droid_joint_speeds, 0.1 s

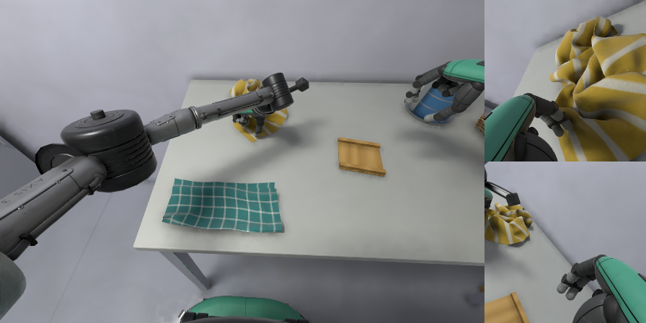R joints 64 91 -59 109 99 -39 -11, 517 -359 201, 23 11 -97, 87 42 25, 38, tips 15 21 124, 24 73 125, 6 73 126, -10 40 66, -22 39 60. L joints 75 1 -82 55 30 -86 94, 625 7 27, 2 3 -100, -80 -60 -3, 43, tips 15 -18 124, 23 -76 126, 6 -76 126, -10 -41 66, -22 -39 59. Torso joints 264. Base. Head 3 46. Camera 124 4 490, 62 4 -79, 5 -100 -1

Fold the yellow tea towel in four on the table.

[0.00, 0.00, 0.00, 0.00, 0.00, 0.00, 0.00, 0.61, 0.000, 0.000, 0.000, 0.000, 0.000, 0.000, 0.000, 0.000, 0.000, 0.000, 0.000, 0.000, 0.000, 0.000, 0.000, -0.06, -0.03, -0.02, -0.08, -0.04, 0.07, 0.02, 0.55, 0.000, 0.000, 0.000, 0.000, 0.000, 0.000, 0.000, 0.000, 0.000, 0.000, 0.000, 0.000, 0.000, 0.000, 0.000, 0.000, 0.000, 0.000, 0.00, 0.00, 0.00]
